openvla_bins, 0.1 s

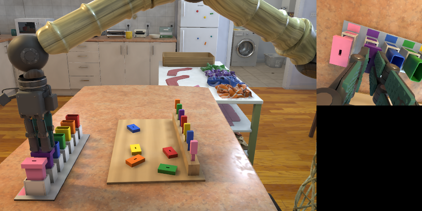R -303 96 717, -1 94 34, 1 -34 94, 13. Base. Camera 454, 1 -94 -34

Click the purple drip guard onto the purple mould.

128 134 130 128 128 128 30 128 128 128
